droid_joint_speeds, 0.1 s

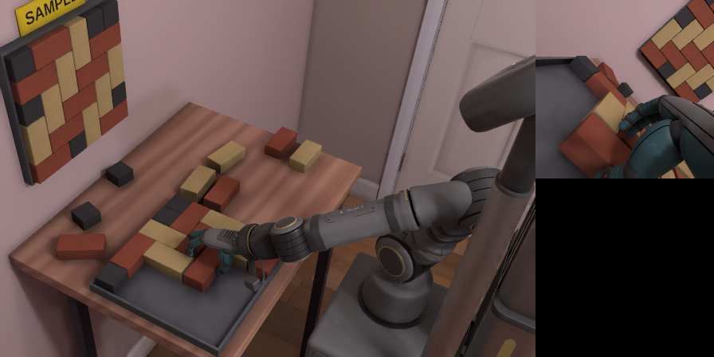R joints 23 -28 64 134 -42 22 82, 392 219 39, 34 0 -94, 94 1 34, 51, tips 13 7 105, 18 71 105, 3 70 105. Torso joints 358. Base. Camera -24 886 940, 31 -69 -66, -88 -47 7

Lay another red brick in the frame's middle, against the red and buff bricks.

[0.00, 0.00, 0.00, 0.00, 0.00, 0.00, 0.00, 0.40, 0.000, 0.000, 0.000, 0.000, 0.000, 0.000, 0.000, 0.000, 0.000, 0.000, 0.000, 0.000, 0.00]
